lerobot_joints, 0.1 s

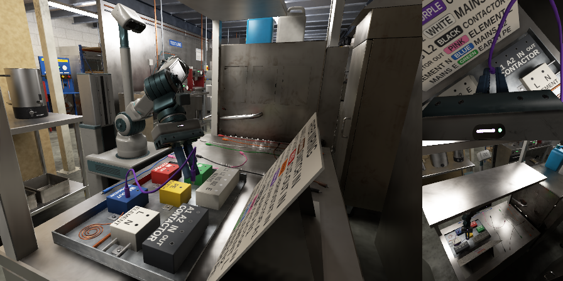R joints 3 48 -63 78 -111 -54 132, 628 -416 142, 50 -25 -83, -48 -88 -2, 11. Torso joints 438. Base. Camera 865 -839 356, -39 88 -28, 91 41 1
{"j1.pos": 3.1, "j2.pos": 48.4, "j3.pos": -63.5, "j4.pos": 78.1, "j5.pos": -111.3, "j6.pos": -54.4, "j7.pos": 132.5, "grip.pos": 10, "t1.pos": 437.5, "forward.pos": 0.0, "left.pos": 0.0, "turn_left.pos": 0.0}

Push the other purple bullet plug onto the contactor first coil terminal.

{"j1.pos": 4.5, "j2.pos": 50.1, "j3.pos": -59.9, "j4.pos": 79.8, "j5.pos": -104.8, "j6.pos": -47.1, "j7.pos": 126.2, "grip.pos": 0, "t1.pos": 438.2, "forward.pos": 0.1, "left.pos": 0.0, "turn_left.pos": 0.0}
